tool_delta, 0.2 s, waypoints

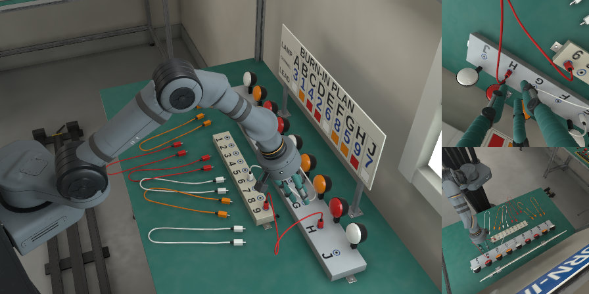R 200 992 870, 41 91 5, -91 42 -2, 30. Base. Camera 1945, -1 68 73, 100 2 0

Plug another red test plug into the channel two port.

R436555433496485561500 B500499500
